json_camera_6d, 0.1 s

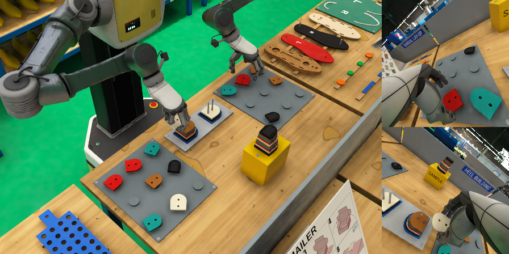R -51 -17 1268, 0 68 74, 73 50 -46, 42, tips 14 21 134, 25 79 136, 7 78 135, -11 47 60. L 199 -202 1519, 0 68 74, -96 -22 19, 69, tips 12 -8 134, 26 -94 135, 7 -94 136, -11 -43 71. Base. Camera 1837, 0 -67 -74
{"right": {"position": [-0.051, -0.017, 1.268], "rotation": [0.680, -0.541, 0.495, 0.733, 0.500, -0.461], "gripper": 0.042, "thumb": [0.014, 0.021, 0.134], "index": [0.025, 0.079, 0.136], "middle": [0.007, 0.078, 0.135], "ring": [-0.011, 0.047, 0.060]}, "left": {"position": [0.199, -0.202, 1.519], "rotation": [-0.291, 0.702, -0.649, -0.957, -0.216, 0.195], "gripper": 0.069, "thumb": [0.012, -0.008, 0.134], "index": [0.026, -0.094, 0.135], "middle": [0.007, -0.094, 0.136], "ring": [-0.011, -0.043, 0.071]}, "base": [0.000, 0.000, 0.000]}

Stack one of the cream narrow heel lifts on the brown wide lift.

{"right": {"position": [-0.046, -0.021, 1.272], "rotation": [0.687, -0.537, 0.490, 0.727, 0.505, -0.465], "gripper": 0.027, "thumb": [0.014, 0.042, 0.129], "index": [0.024, 0.068, 0.134], "middle": [0.006, 0.068, 0.132], "ring": [-0.011, 0.046, 0.060]}, "left": {"position": [0.199, -0.202, 1.518], "rotation": [-0.292, 0.703, -0.649, -0.957, -0.216, 0.195], "gripper": 0.070, "thumb": [0.012, -0.008, 0.134], "index": [0.026, -0.094, 0.135], "middle": [0.007, -0.094, 0.136], "ring": [-0.011, -0.044, 0.070]}, "base": [0.000, 0.000, 0.000]}
